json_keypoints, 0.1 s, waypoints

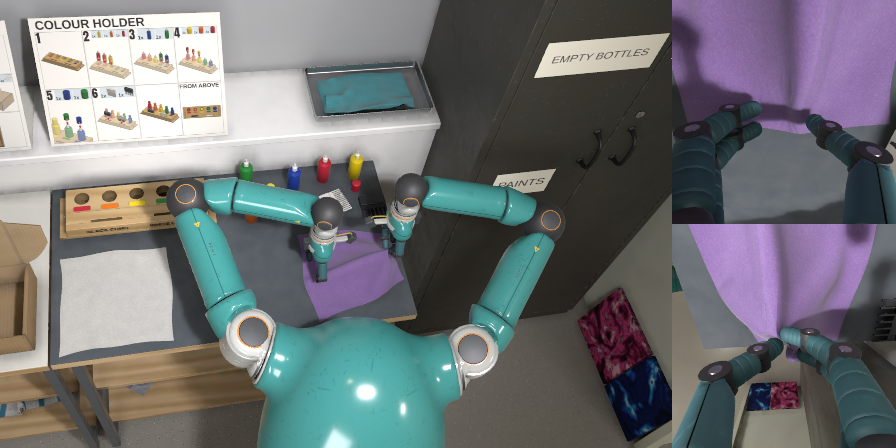R 409 -86 94, 1 1 -100, 98 22 1, 4, tips 0 -9 144, 12 5 146, -12 20 146. L 370 89 36, 1 1 -100, -98 -22 -1, 43, tips 0 30 146, 12 -30 146, -12 -30 146. Base. Camera -498 188 1526, 55 -8 -83, 2 -99 11
{"right": {"points": [407.9, -87.3, 214.3, 397.2, -89.0, 94.1, 421.1, -83.6, 94.4], "thumb": [0.0, -9.2, 143.7], "index": [11.5, 4.9, 145.7], "middle": [-11.5, 19.8, 145.6]}, "left": {"points": [369.4, 87.5, 156.0, 339.4, 82.3, 35.7, 400.6, 95.9, 36.2], "thumb": [0.0, 30.2, 145.6], "index": [11.5, -29.6, 146.4], "middle": [-11.5, -29.5, 146.5]}, "base": [0.0, 0.0, 0.000]}

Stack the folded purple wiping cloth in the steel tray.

{"right": {"points": [406.3, -87.5, 214.2, 397.4, -89.0, 94.0, 420.9, -83.7, 94.6], "thumb": [0.0, -8.6, 143.5], "index": [11.5, 4.2, 145.4], "middle": [-11.5, 20.1, 146.3]}, "left": {"points": [367.0, 85.0, 150.3, 342.0, 80.7, 29.7, 396.4, 92.7, 30.9], "thumb": [0.0, 25.3, 144.8], "index": [11.5, -27.1, 146.4], "middle": [-11.5, -26.6, 146.5]}, "base": [-0.5, -0.1, 0.000]}
